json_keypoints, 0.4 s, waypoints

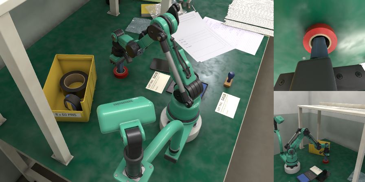R 324 -126 22, 0 0 -100, -22 -97 0, 0. Camera -95 508 766, 31 -57 -76, -88 -48 0
{"arm": {"points": [324.7, -126.5, 142.5, 326.5, -116.6, 22.5, 322.0, -136.1, 22.5]}}

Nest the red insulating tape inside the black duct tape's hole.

{"arm": {"points": [324.8, -126.9, 135.9, 328.2, -110.0, 15.9, 320.6, -143.2, 15.9]}}
